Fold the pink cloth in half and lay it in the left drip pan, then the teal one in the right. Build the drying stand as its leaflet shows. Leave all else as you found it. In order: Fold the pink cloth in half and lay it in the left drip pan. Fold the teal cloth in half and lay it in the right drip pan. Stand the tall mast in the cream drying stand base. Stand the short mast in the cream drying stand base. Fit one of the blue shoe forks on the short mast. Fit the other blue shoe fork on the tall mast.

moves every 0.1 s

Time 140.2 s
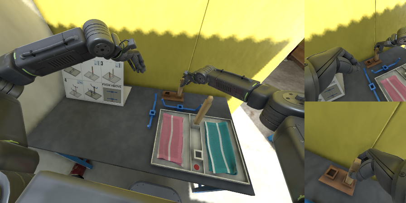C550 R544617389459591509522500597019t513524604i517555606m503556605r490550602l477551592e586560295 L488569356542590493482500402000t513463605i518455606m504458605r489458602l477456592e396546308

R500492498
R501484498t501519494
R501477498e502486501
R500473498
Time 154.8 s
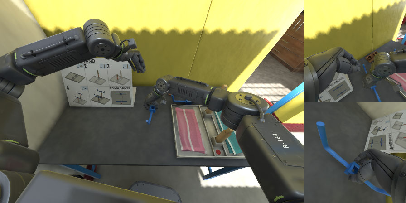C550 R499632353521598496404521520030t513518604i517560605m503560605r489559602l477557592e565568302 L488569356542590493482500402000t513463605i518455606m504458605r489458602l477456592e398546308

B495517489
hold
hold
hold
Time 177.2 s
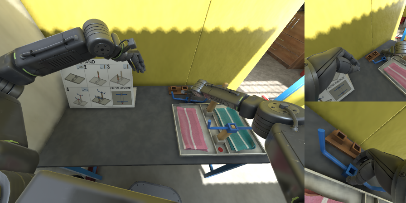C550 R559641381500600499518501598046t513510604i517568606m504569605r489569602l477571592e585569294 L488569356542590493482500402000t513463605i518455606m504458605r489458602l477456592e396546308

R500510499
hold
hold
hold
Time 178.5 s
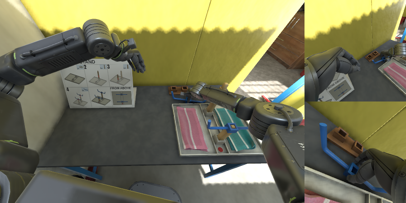C550 R559644381500600500518500598032t513514605i517559606m503559605r489558603l477561592e583571294 L488569356542590493482500402000t513463605i518455606m504458605r489458602l477456592e396546308

Rt501518496i500491498m500499499r500498499
Rt501522495i500488497m500495499
hold
Rt501520495i500487497m500494499l500499500
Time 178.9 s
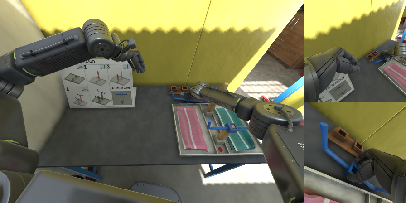C550 R559644381500600500518500598029t513517605i518559606m503559605r489558602l477555592e583571294 L488569356542590493482500402000t513463605i518455606m504458605r489458602l477456592e396546308

hold
hold
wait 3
R500498498
R500492498
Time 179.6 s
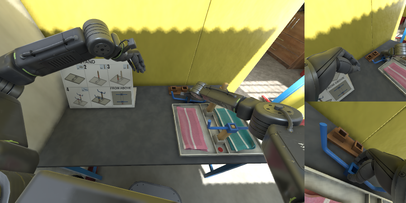C550 R559644381500600500518500598029t513517605i518559606m503559605r489558602l477555592e583571294 L488569356542590493482500402000t513463605i518455606m504458605r489458602l477456592e396546308

R500484498
R500477499
R500473499e506484501
R500472499
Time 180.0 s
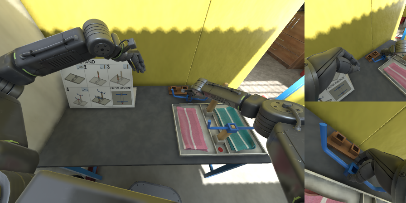C550 R559637381500600500518500598029t513517605i518559606m503559605r489558602l477555592e585568294 L488569356542590493482500402000t513463605i518455606m504458605r489458602l477456592e396546308

R501473499
R500481498
hold
hold
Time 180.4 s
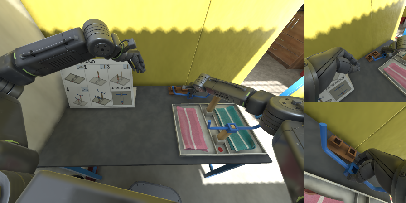C550 R559632381500600500518500598029t513517605i518559606m503559605r489558602l477555592e587564293 L488569356542590493482500402000t513463605i518455606m504458605r489458602l477456592e396546308

hold
hold
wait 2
R501484498500499500500
R502467497501498500500
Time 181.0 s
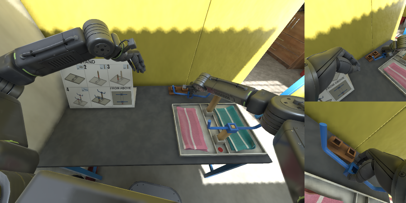C550 R559629381500600500517500599029t513517605i518559606m503559605r489558602l477555592e588563293 L488569356542590493482500402000t513463605i518455606m504458605r489458602l477456592e396546308

R504448494501496500500
R507436490501495500500e521467491
R512430485501494499500e525463486 Le501501501
R516428481500494499500e527463481 Le501501501
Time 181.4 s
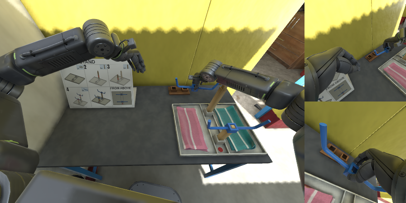C550 R561610378501600501512499599029t513517605i518558606m503559605r489558602l477555592e595554290 L488569356542590493482500402000t513463605i518455606m504458605r489458602l477456592e396546308

R521430475500494500500t500521494i499487496r501497499e529466477
R525432470500493500500e532469470
R529436465500493500500
R533440461500493500500
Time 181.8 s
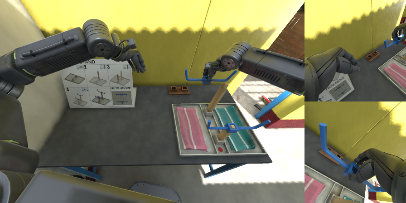C550 R569589369501600502505498600029t513517605i518558606m503559605r490558602l477555592e605544281 L488569356542590493482500402000t513463605i518455606m504458605r489458602l477456592e396546308

R535446458500494500500
R535453458500494499500
R531466463500495499500
R525480470500496500500
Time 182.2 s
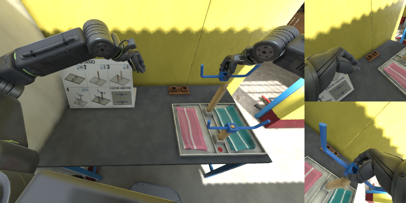C550 R579576358501600503499497600029t513517605i518558606m503559605r490558602l477555592e614539268 L488569356542590493482500402000t513463605i518455606m504458605r489458602l477456592e396546308

R516491480500497500500
hold
R503499495
hold
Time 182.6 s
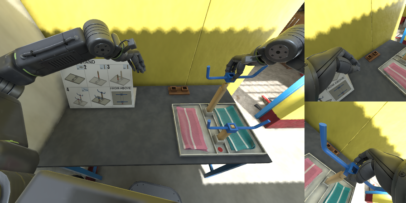C550 R582574354501600503497497600029t513517605i518558606m503559605r490558602l477555592e617540262 L488569356542590493482500402000t513463605i518455606m504458605r489458602l477456592e396546308

hold
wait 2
R500505499499501500500
R499511499498501499500
R499514499m501494498r500498500
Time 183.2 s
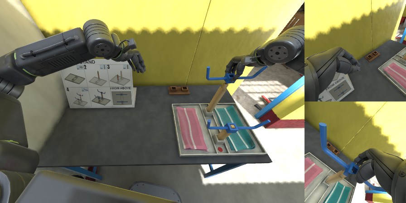C550 R582576354501600502498498600029t513517605i518558606m503559605r490558602l477555592e617540263 L488569356542590493482500402000t513463605i518455606m504458605r489458602l477456592e396546308

R499513499
R499511499499500500500
R500511499e499501502
R500515499
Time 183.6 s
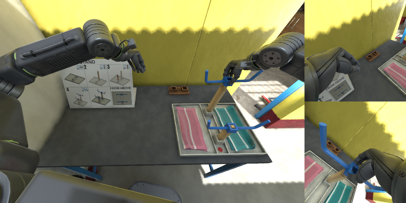C550 R582580354502600500498500600029t512517604i518558606m504559605r489558603l477555592e617541263 L488569356542590493482500402000t513463605i518455606m504458605r489458602l477456592e396546308

R500519499
R499519498
R500517498
hold
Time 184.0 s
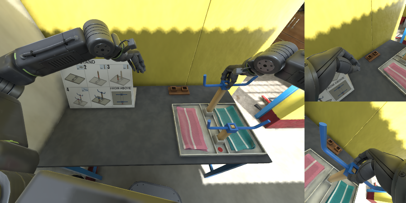C550 R582586354502600500498500600029t512517604i518558606m504559605r489558603l477555592e617543263 L488569356542590493482500402000t513463605i518455606m504458605r489458602l477456592e396546308

R500506499
Rt502521495i499488497r501497499
hold
R500501499
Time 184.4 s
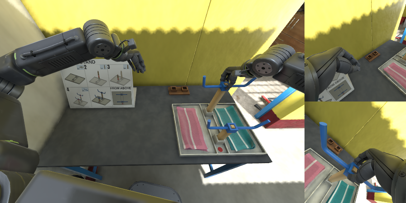C550 R582587354502600500498500600029t513517605i518558606m504559605r490558602l477555592e617543263 L488569356542590493482500402000t513463605i518455606m504458605r489458602l477456592e396546308

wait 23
R500500499t501512498i499493499m500497499r500499500
Rt500501500i500499500m500499500r500499500
R500499499t500499500i500501500m500501500r500501500l500501500
Rt500499500i500502500m500502500r500502500l500502500
Rt500499500i500502500m500503500r500503500l500503500
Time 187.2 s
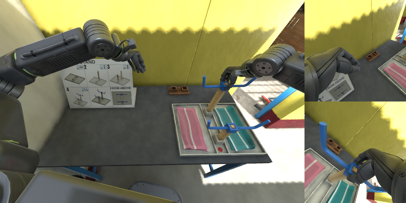C550 R582587354502600500498500600033t513515605i517560606m504561605r490560602l477556592e617543263 L488569356542590493482500402000t513463605i518455606m504458605r489458602l477456592e396546308

R500497499t500498500i500503500m500503500r500503500l500503500
R500487499t500494500i500508500m500507500r500508500l500511500
R500475499t500495500r500508500l500514500
R499464499i500505499
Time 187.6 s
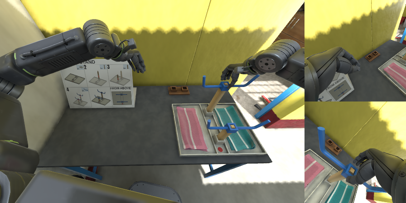C550 R582583354502600500498500600045t513510605i517568606m504567605r490568602l477569592e617542263 L488569356542590493482500402000t513463605i518455606m504458605r489458602l477456592e396546308

R499458498t500501500i500501499r500501500l500503500 Lt500497498m500501499
R498453495t500496500i500505500m500506500r500505500l500505500e497481500 Lt500506501i500495501m500493501r499492502l498493502
R498453489t500493500i500507500m499508500r500507500l500505499 Lt500521501i500482501m499479502r499480502l497481503
R496456479i500506500 Lt500532500i501475500m500473500r500473501l500471500
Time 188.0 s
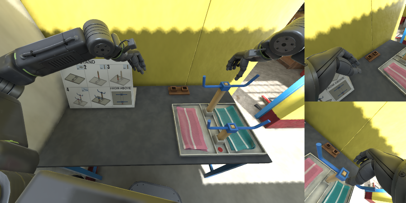C550 R582569352502600500498500600056t513505605i518574605m503574605r490574603l477574592e617537263 L488569356542590493482500402019t513475606i518444607m503444607r488444604l474442595e396546308

R494461469l500502499 Lt500527499i499476499r500475499
R492469459m500501500e508489477 Lm500487499r501485498l501489497
R491476453e509487471 Lm500492499l501494498
R491484454e509489470
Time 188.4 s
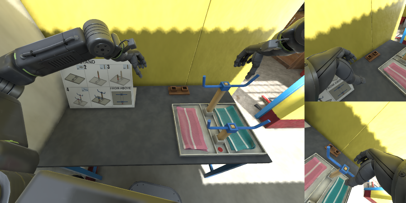C550 R579559340502600501498499600060t513503605i518575605m503576605r490575602l477574592e619533256 L488569356542590493482500402058t512496605i517425606m503426605r489425602l476426592e396546308

R492490460e507490473
R494495473e504493482 Lr500499500
hold
R498499493
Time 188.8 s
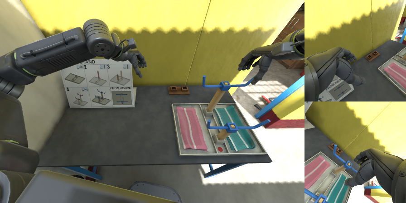C550 R578557332502600501498499600060t513503605i518575605m503576605r490575602l477574592e621530249 L488568357542590493482500402060t512497604i517425606m503425605r489424602l477424591e396546308

hold
hold
hold
hold
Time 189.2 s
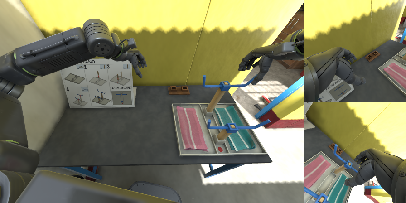C550 R578557332502600500498500600060t513503605i518575605m503576605r490575602l477574592e621530248 L488568356542590493482500402060t512497604i517425606m503425605r489424602l477424591e396546308

hold
hold
hold
hold
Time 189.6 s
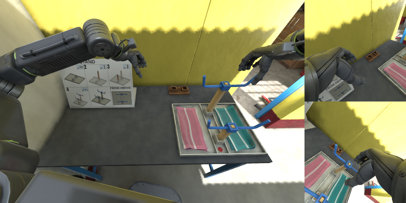C550 R578557332502600500498500600060t513503605i518575605m503576605r490575602l477574592e621530248 L488568356542590493482500402060t512497604i517425606m503425605r489424602l477424591e396546308

R499499499
done
